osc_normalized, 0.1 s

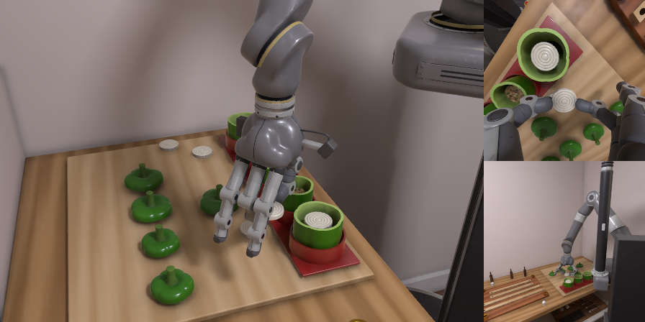R 296 397 94, 1 2 -100, 15 99 2, 37, tips 0 -31 158, 30 101 173, 0 29 160, -30 101 173. Base. Camera 62 1021 569, 36 -79 -50, -91 -41 -1

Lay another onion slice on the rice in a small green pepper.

[-0.015, -0.117, 0.053, 0.001, 0.004, -0.031, 0.71, 0.000, 0.000, 0.000, 0.000, 0.000, 0.000, 0.000, 0.000, 0.000, 0.000, 0.000, 0.000, 0.000, 0.000, 0.000]
